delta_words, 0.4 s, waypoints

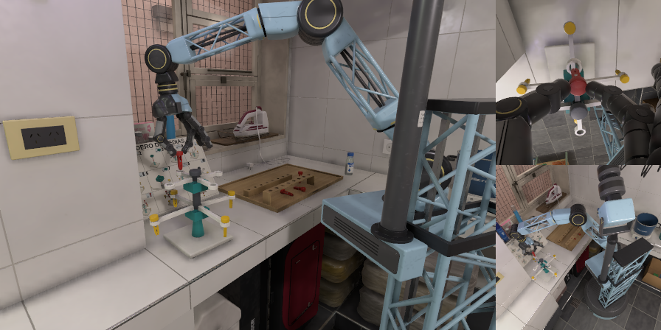R -227 205 922, 11 99 3, 79 -11 60, 18, tips 0 -22 175, 30 97 176, 0 19 178, -30 98 176. Base. Camera 503, 0 27 96, 100 -1 0

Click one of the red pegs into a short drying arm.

R right 1 down 19 tipaway 0 close 14t500517493i500500500m500472487r500500500 B500500500
